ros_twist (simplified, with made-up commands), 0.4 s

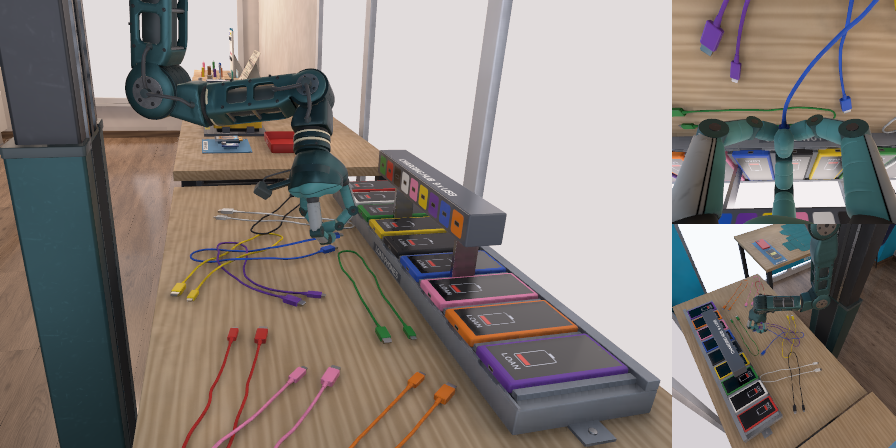R 310 -157 75, 29 -1 -96, 54 83 16, 10, tips 0 -15 137, 14 8 137, 9 -5 123. Base. Camera 61 -925 412, 29 89 -36, 95 -30 4

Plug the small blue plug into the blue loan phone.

twist: {linear: {x: 0.067, y: -0.092, z: -0.074}, angular: {x: 0.01, y: 0.07, z: 0.01}}
gripper: {position: 0.000}
thumb: {thumb_x: 0.000, thumb_y: 0.000, thumb_z: 0.000}
index: {index_x: 0.000, index_y: 0.000, index_z: 0.000}
middle: {middle_x: -0.002, middle_y: 0.000, middle_z: 0.002}
cmd_vel: {linear: {x: 0.000, y: 0.000}, angular: {z: 0.000}}
